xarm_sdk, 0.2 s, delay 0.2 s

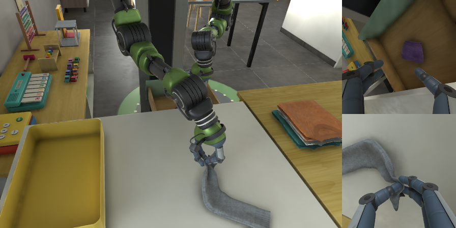R 666 125 840, 5 5 -100, -62 -78 -7, 0, tips 0 -3 139, 12 8 144, -12 7 144. L 236 117 819, -22 -40 -89, 43 78 -45, 66, tips 0 42 145, 12 -41 147, -12 -41 147. Base. Camera 1128 -34 1416, -76 7 -64, 5 100 4
right.set_servo_cartesian([666.1, 124.9, 840.2, -175.8, -0.3, -38.5])
right.set_gripper_position(0)
right.move_thumb(0.0, -2.7, 139.4)
right.move_index(11.5, 7.7, 144.1)
right.move_middle(-11.5, 7.2, 143.9)
left.set_servo_cartesian([236.3, 117.0, 819.0, -153.2, 0.0, 151.3])
left.set_gripper_position(442)
left.move_thumb(0.0, 41.7, 145.1)
left.move_index(11.5, -40.9, 146.6)
left.move_middle(-11.5, -40.9, 146.8)
base.move(0.0, 0.0, 0.0)

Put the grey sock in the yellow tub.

right.set_servo_cartesian([666.1, 125.4, 846.2, -175.5, -0.1, -38.5])
right.move_thumb(0.0, 16.0, 127.6)
right.move_index(11.5, -11.3, 134.1)
right.move_middle(-11.5, -10.9, 134.5)
left.set_servo_cartesian([236.6, 117.2, 818.8, -153.2, 0.0, 151.3])
left.set_gripper_position(446)
left.move_thumb(0.0, 42.0, 145.2)
left.move_index(11.5, -41.3, 146.6)
left.move_middle(-11.5, -41.3, 146.8)
